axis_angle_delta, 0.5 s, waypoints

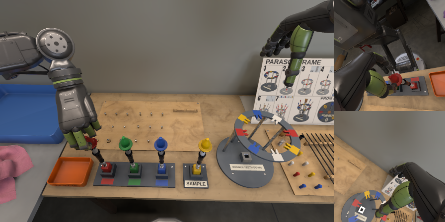R 423 -252 412, 0 0 -100, 100 0 0, 96, tips 15 -12 123, 21 106 124, 4 106 125, -13 107 122, -28 104 102. L 330 218 253, 0 0 -100, 94 33 0, 33, tips 15 -23 124, 24 -71 126, 6 -71 125, -10 -41 64, -22 -40 58. Base. Head 0 49. Camera 101 0 619, 66 0 -75, 0 -100 0

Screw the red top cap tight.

right position: 0.0 -0.1 0.0
left position: -1.2 4.1 5.9; rotation: 0.80 0.07 0.60 0.1; gripper: 5.0; thumb: 0.0 0.9 0.0; index: 0.0 -0.9 0.0; middle: 0.1 -0.8 0.0; ring: 0.0 0.1 0.2; little: 0.1 0.1 0.2
base: 0.0 0.0 0.0
